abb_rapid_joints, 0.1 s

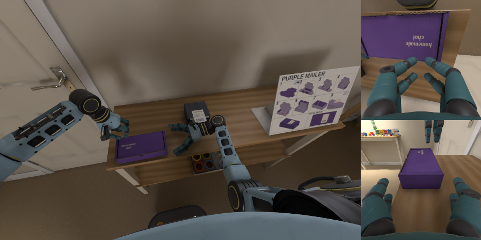R joints 11 -3 8 76 68 -96 -6, 449 -49 842, 0 96 -30, 100 0 0, 112, tips 18 -70 129, 19 70 129, -19 71 129, -19 -70 129. L joints 58 46 -67 97 73 -82 -44, 497 177 899, 5 -18 -98, 1 98 -18, 14, tips 19 15 131, 19 -15 131, -19 -15 131, -19 15 131. Torso joints 732. Base. Head -12 53. Camera 127 -14 1424, 59 -12 -80, -20 -98 0
T_ROB_R: MoveAbsJ [10.6,-3.1,8.0,76.1,67.8,-95.6,-5.7], vmax, fine, tool0;
T_ROB_R: g_MoveTo 111.7;
T_ROB_R: Set_thumb [18.4,-69.9,128.8];
T_ROB_R: Set_index [18.6,69.9,128.8];
T_ROB_R: Set_middle [-18.6,70.5,129.1];
T_ROB_R: Set_ring [-18.6,-69.9,129.1];
T_ROB_L: MoveAbsJ [57.9,46.4,-66.8,97.1,73.4,-81.7,-44.4], vmax, fine, tool0;
T_ROB_L: g_MoveTo 13.9;
T_ROB_L: Set_thumb [18.9,15.0,131.3];
T_ROB_L: Set_index [18.6,-15.2,131.2];
T_ROB_L: Set_middle [-18.6,-15.0,131.2];
T_ROB_L: Set_ring [-18.6,14.7,131.2];
Set_torso [731.9];
Set_base [0.0,0.0,0.0];
Set_head [-11.5,52.8];

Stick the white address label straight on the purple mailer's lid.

T_ROB_R: MoveAbsJ [5.1,-3.7,8.3,86.5,64.9,-92.1,-3.4], vmax, fine, tool0;
T_ROB_R: Set_thumb [18.3,-66.9,130.8];
T_ROB_R: Set_index [18.6,66.9,130.8];
T_ROB_R: Set_middle [-18.6,64.5,131.1];
T_ROB_R: Set_ring [-18.6,-64.9,131.2];
T_ROB_L: MoveAbsJ [57.9,46.5,-66.8,97.4,73.3,-81.7,-44.2], vmax, fine, tool0;
T_ROB_L: Set_thumb [18.9,15.2,131.3];
T_ROB_L: Set_index [18.6,-15.5,131.7];
T_ROB_L: Set_middle [-18.6,-15.0,131.7];
T_ROB_L: Set_ring [-18.6,15.0,131.3];
Set_base [0.1,-0.1,0.0];
